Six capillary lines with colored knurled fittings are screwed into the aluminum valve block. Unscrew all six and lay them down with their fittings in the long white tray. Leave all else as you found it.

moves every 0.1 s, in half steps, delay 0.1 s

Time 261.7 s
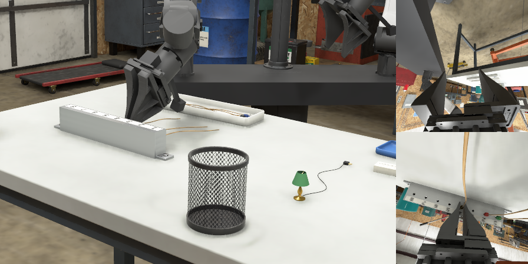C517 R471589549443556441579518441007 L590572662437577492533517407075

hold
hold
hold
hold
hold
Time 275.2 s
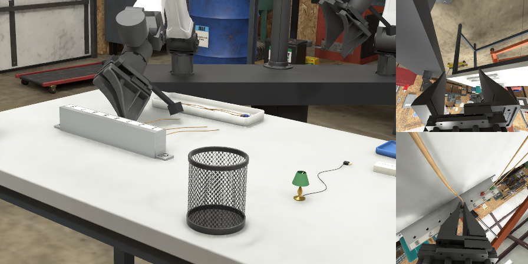C517 R471589548473549417573454449007 L590572662437577492533517407075

R496514500567506585500
R494514502553504567500
R501512502532502541500
hold
R504510500507500508500
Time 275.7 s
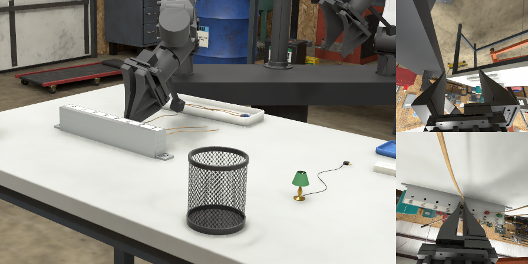C517 R470589549443556440578516440007 L590572662437577492533517407075

hold
hold
hold
hold
hold
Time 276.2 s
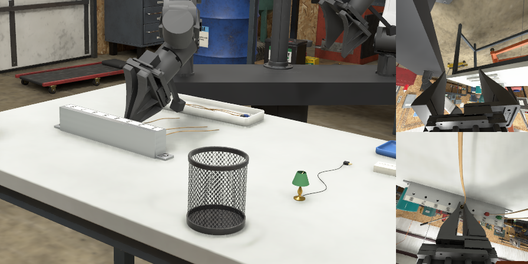C517 R471589549442556441578517440007 L590572662437577492533517407075

hold
hold
hold
hold
hold
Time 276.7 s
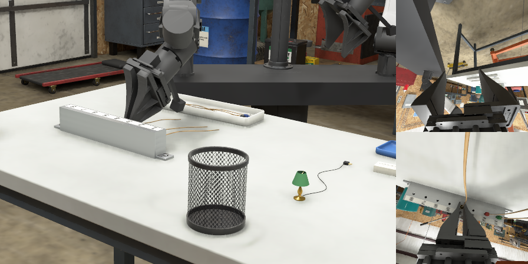C517 R471589549442556441578517440007 L590572662437577492533517407075

R498494501493500494512
R497480499485500484500
R503478501476498473500
R500474504471498466500
R496470502462498459500
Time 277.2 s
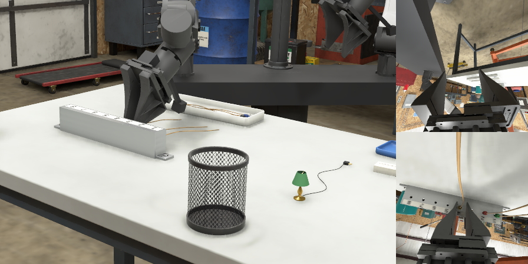C517 R471590549449558437580506440019 L590572662437577492533517407075

R497468497454498452500
R498470496449496443500
R501474497446496436500
R502478499444494432500
R503484501445494434500
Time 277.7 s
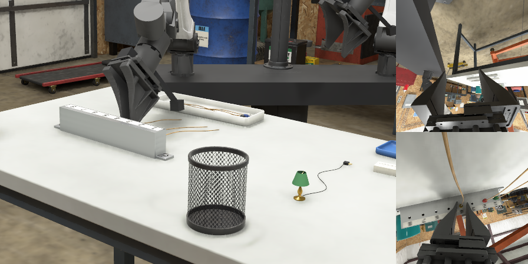C517 R471587549472550418574457448019 L590572662437577492533517407075

R501504502455496443500
R501516502469498456500
R499494492485500484500
R497478488506502515480
R491498495535504549500
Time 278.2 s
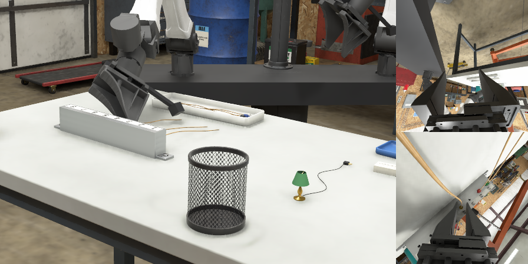C517 R472587548487536407557426464019 L590572662437577492533517407075

R493516499561506577500
R498514501574506593500
R498510501577506598500
R499510503567506585500
R500510506553504567500
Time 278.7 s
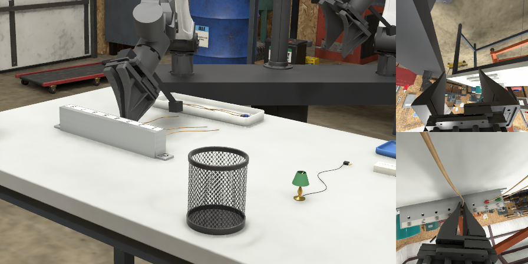C517 R471589548456557430580488441007 L590572662437577492533517407075

R502508506534502542500
hold
hold
hold
hold
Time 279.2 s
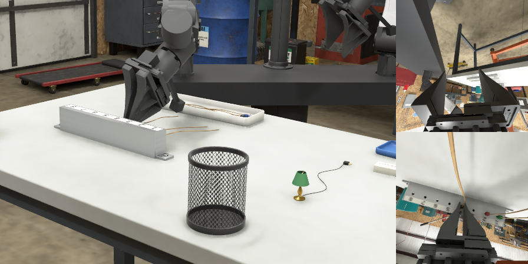C517 R470589548443556440578517440007 L590572662437577492533517407075

hold
R503508503
hold
hold
hold
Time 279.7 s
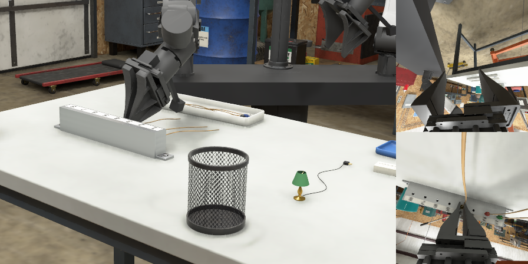C517 R470589548443556440578517440007 L590572662437577492533517407075

hold
R501492502495500493512
R497478499485500484500
R503476501476498473500
R503476503469498467500
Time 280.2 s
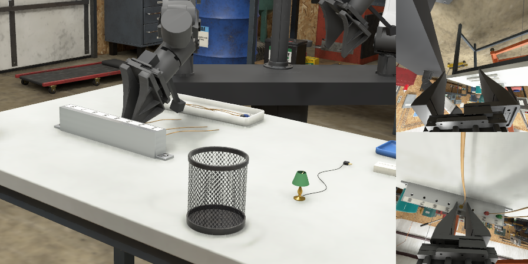C517 R471589548446557438579511440019 L590572662437577492533517407075

R499474503461498457500
R496472502454498450500
R498472501448496441500
R501476502445496434500
R505488502444494432500
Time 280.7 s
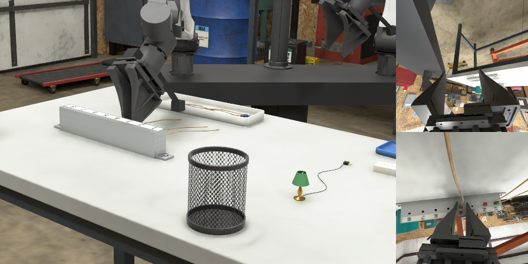C517 R471588549467553422577467445019 L590572662437577492533517407075

R505500502447494433500
R502512504458496444500
R499512503469498456500
R496516502482500473500
R498524505494500485480
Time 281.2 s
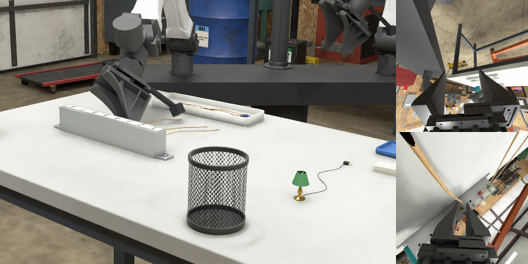C517 R472588549488535407556425465019 L590572662437577492533517407075

hold
R499528507
hold
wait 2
R499500498515502522500
R497484493529504544500
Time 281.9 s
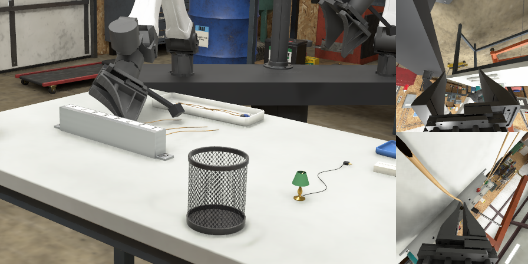C517 R472588549489534407554423466008 L590572662437577492533517407075

R490500497552506570500
R493518503565506581500
R494520507571508590500
R496518510571506590500
R496516512562506578500
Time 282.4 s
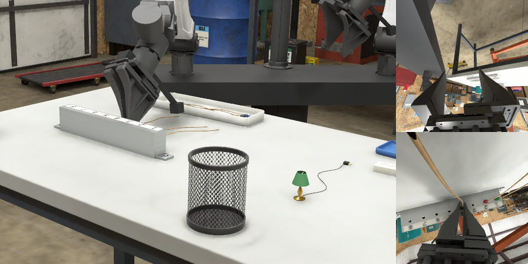C517 R471589549459555427579482442008 L590572662437577492533517407075

R499512513551504561500
R500500511530504537500
R504490509515504520500
R503488507
R503490507504502509500
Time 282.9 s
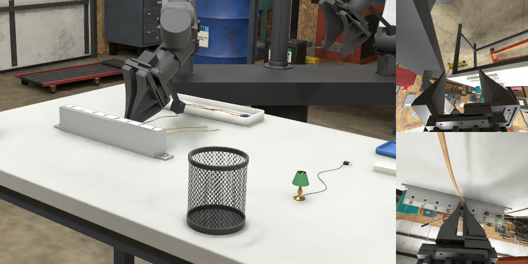C517 R471589549444556438579512440008 L590572662437577492533517407075

hold
hold
hold
hold
hold
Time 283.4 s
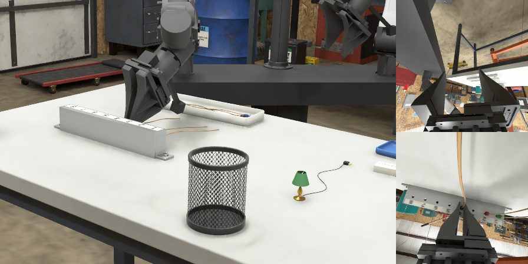C517 R471589549444556438579513440008 L590572662437577492533517407075

hold
hold
hold
hold
hold
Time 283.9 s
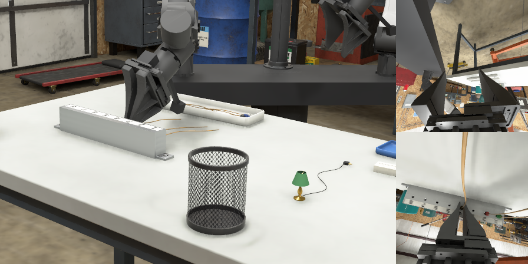C517 R471589549444556438579513440008 L590572662437577492533517407075

R499488507500502500512
R498488505496502491500
R499484503485500478500
R504480498475498469500
R497476499464498459500
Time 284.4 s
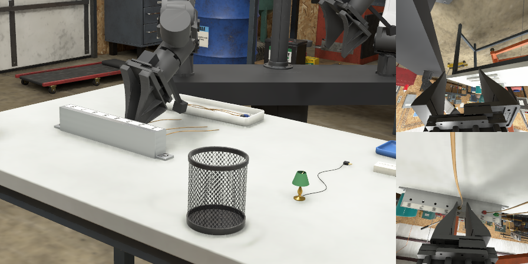C517 R472589549450557435580502440020 L590572662437577492533517407075

R494474500456498449500
R496474500450496440500
R498474501446496436500
R502480499443494433500
R503490503445494434500
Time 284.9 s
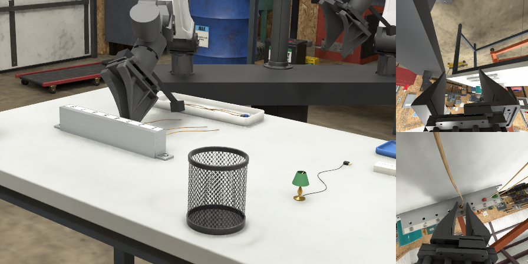C517 R471588549475548416571450450020 L590572662437577492533517407075

R502504504457496442500
R500512504469498456500
R496512502
R497520503493500488480
hold
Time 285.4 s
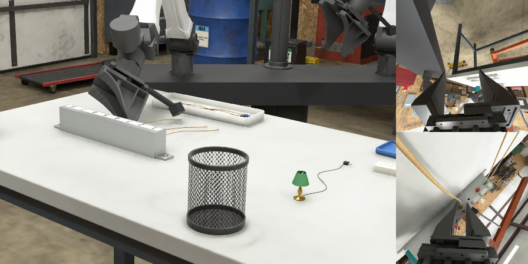C517 R471588549488534407554423466008 L590572662437577492533517407075

hold
hold
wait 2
R498500496515502520500
R497484493529504544500
R493498494552506570500
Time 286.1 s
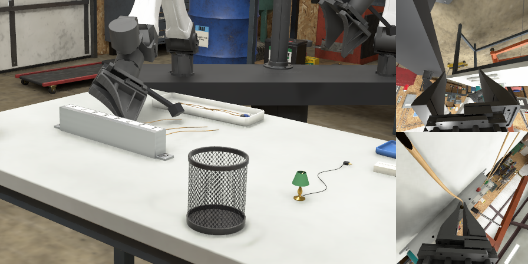C517 R472588549487536407557426464008 L590572662437577492533517407075

R494514500565508581500
R495516504570508588500
R499514507568508589500
R499512509561506577500
R502508510548504560500
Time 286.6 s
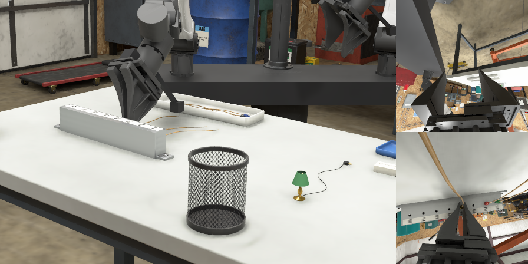C517 R471589549455556430580490440008 L590572662437577492533517407075

R504496509528504538500
R506484509512504519500
R507484508
R507486506503502507500
hold
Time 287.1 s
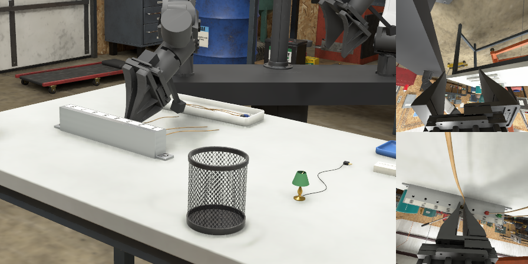C517 R471589549444555438579513440008 L590572662437577492533517407075

hold
hold
hold
hold
hold
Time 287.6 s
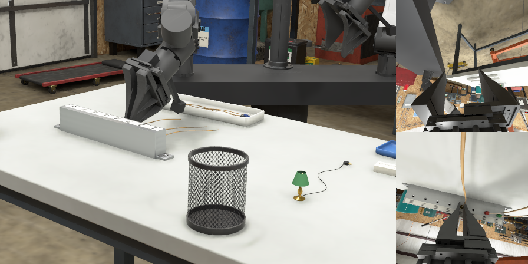C517 R471589549444555438579513440008 L590572662437577492533517407075

hold
hold
hold
hold
R500484506500502500512
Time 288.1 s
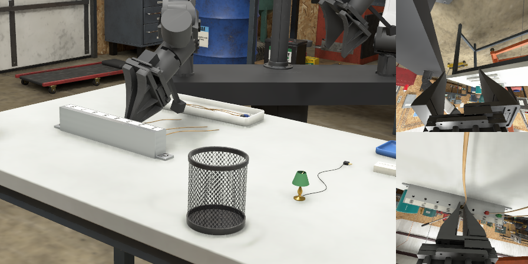C517 R471589549444555438579513440008 L590572662437577492533517407075

R496484506496500491500
R497480503485500478500
R501478502474498467500
R496476500464498459500
R493478499456498451500
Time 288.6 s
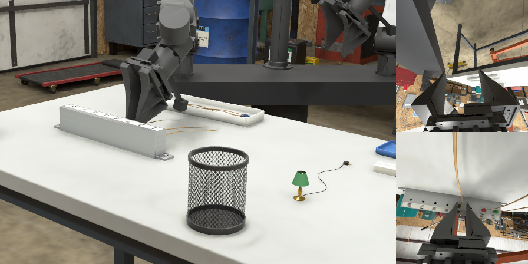C517 R472588549452557433580497440020 L590572662437577492533517407075

R496478500451496442500
R500480500446496436500
R503488501444494432500
R503496501446494431500
R502508504458496444500
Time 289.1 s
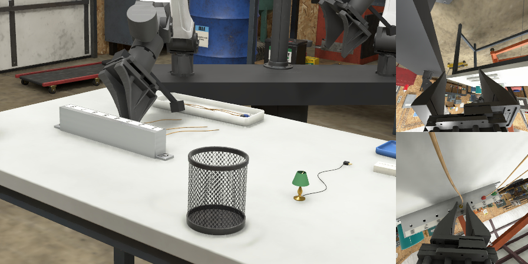C517 R471589549478546414568444453020 L590572662437577492533517407075

R502510504470498458500
R498514501481498475500
R500524504492500486480
R500530506501500493500
hold
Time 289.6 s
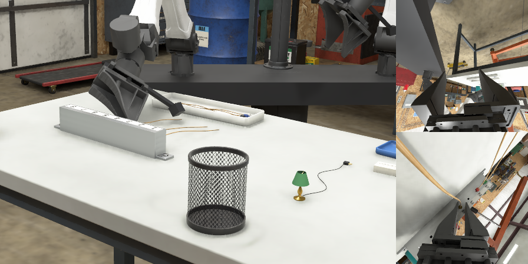C517 R472588549489533406553422466008 L590572662437577492533517407075

hold
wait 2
R500502496515502520500
R501486491531504544500
R495500493552506570500
R497518499566508583500
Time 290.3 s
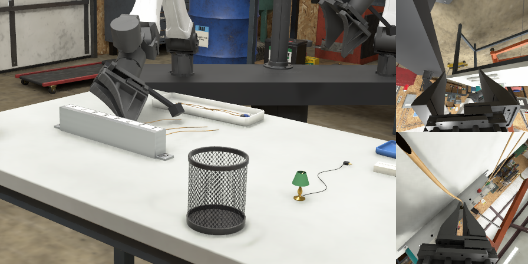C517 R472588549483541410562434458008 L590572662437577492533517407075

R500520504571508590500
R501518508570506588500
R502516510561504577500
R504512509550502560500
R505498507528502536500
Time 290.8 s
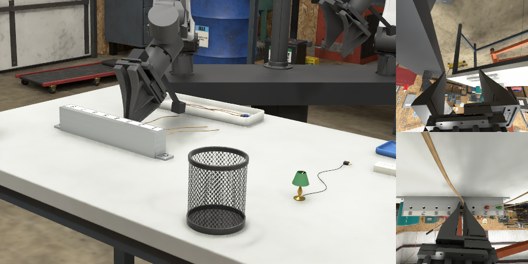C517 R471590549448556435579503439008 L590572662437577492533517407075

R505482502509502518500
R504484500
hold
R500488496499500503500
hold
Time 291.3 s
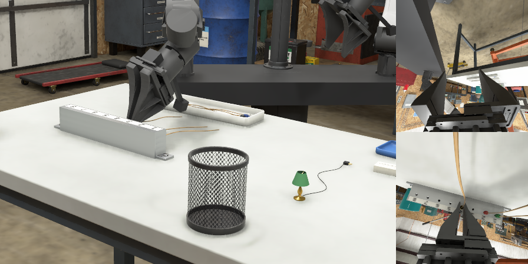C517 R472589550442555440578516439008 L590572662437577492533517407075

hold
hold
hold
hold
hold
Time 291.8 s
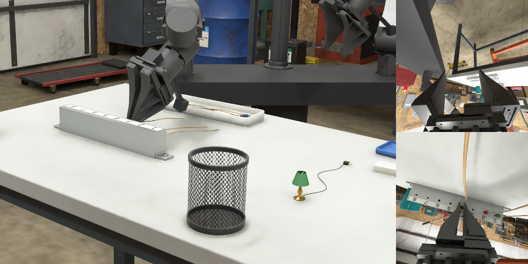C517 R472589550442555440578516439008 L590572662437577492533517407075

hold
hold
hold
R506478498497500499500
R509468501498498494500
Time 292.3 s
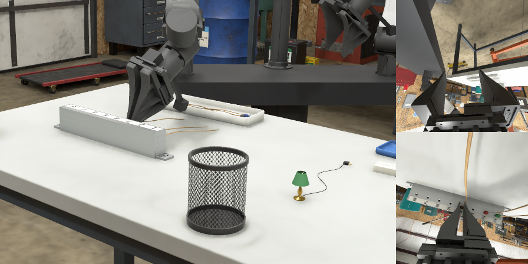C517 R472588550442555440578516439008 L590572662437577492533517407075

R508464503501496493500
R504460505505490491500
R502458506505484491500
R499456507505478491500
R494446502503472490500
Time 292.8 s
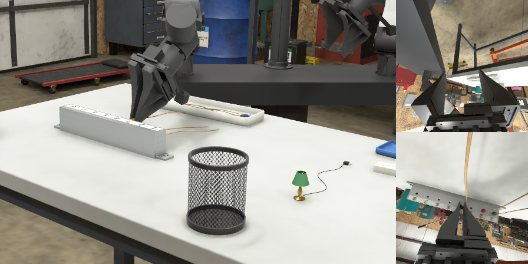C517 R473586552449561440582515445008 L590572662437577492533517407075

R492444501501464491500
R490452508503458490500
R492462518506452493500
R494472528509446494500
R495478535511440495500
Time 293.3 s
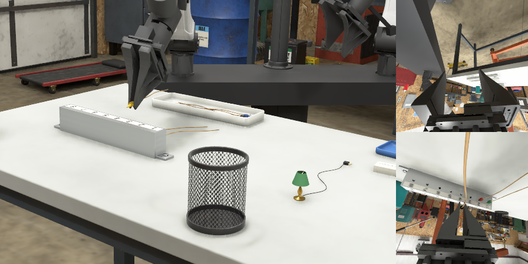C517 R472578553471566431595511471008 L590572662437577492533517407075

R497482540512438497500
R501482540510438498500
R508482540508438499500
R515482542507436501500
R530488546507436501500
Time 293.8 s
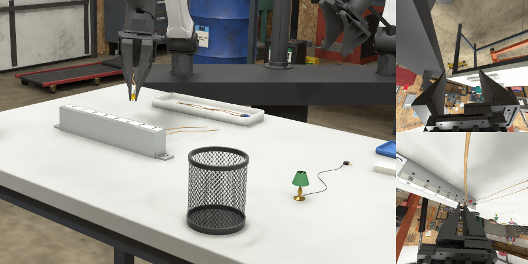C517 R473577560505572431598509516008 L590572662437577492533517407075

R547494552509434501500
R570498560510434503500
R583500566510438503500
R605502568508442503500
R623502565505446502500
